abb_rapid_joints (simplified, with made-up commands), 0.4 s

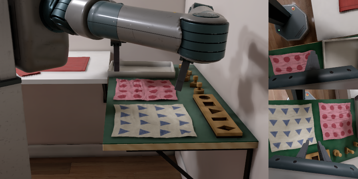R joints 52 85 -52 129 -81 81 -81, 405 -390 100, 1 27 -96, 84 52 16, 38. L joints 92 21 -99 121 -93 81 -121, 456 24 60, 0 0 -100, 67 75 0, 0. Torso joints 625. Base. Camera -463 -1085 466, 64 69 -33, 73 -68 1
T_ROB_R: MoveAbsJ [52.3,85.4,-52.0,129.3,-80.8,80.7,-80.8], v10, fine, tool0;
T_ROB_R: g_MoveTo 38.1;
T_ROB_L: MoveAbsJ [92.2,20.6,-99.3,121.3,-92.8,81.4,-121.1], v10, fine, tool0;
T_ROB_L: g_MoveTo 0.0;
Set_torso [625.1];
Set_base [0.0,0.0,0.0];

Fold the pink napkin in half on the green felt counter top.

T_ROB_R: MoveAbsJ [72.6,80.1,-68.9,130.5,-80.6,84.6,-79.0], v300, fine, tool0;
T_ROB_L: MoveAbsJ [92.4,20.7,-99.2,121.3,-92.6,81.4,-121.1], v10, fine, tool0;
Set_torso [623.4];
Set_base [-0.1,0.0,0.0];
